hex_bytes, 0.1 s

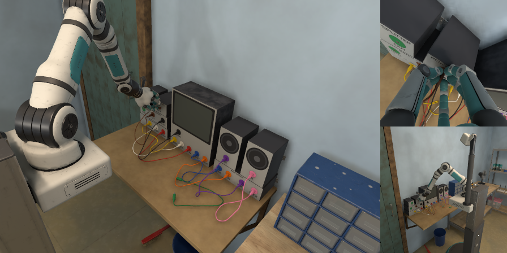R -141 642 1167, 51 69 52, 53 22 -82, 17, tips 0 -16 147, 15 -5 147, 9 13 147, -10 14 147, -16 -6 147. Base. Camera 853, 4 55 83, 100 -7 0

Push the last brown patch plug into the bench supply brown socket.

8097FD7F082E893800E7B8008008008008008008008008008017F47F380D8017F3800800800
